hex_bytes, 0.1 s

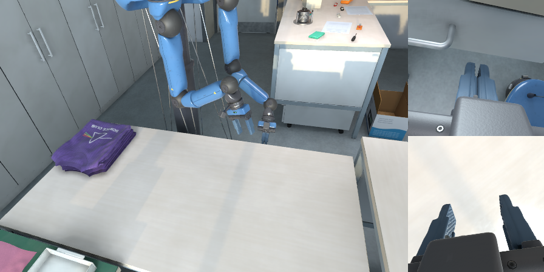R 126 751 946, 29 93 -24, 73 -37 -57, 58. L 249 976 1103, -23 68 -69, -95 0 31, 5. Base. Camera 1713, -5 63 78, 100 8 0

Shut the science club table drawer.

80080080080080080060F7D27E37538197A47DCCEE800800800
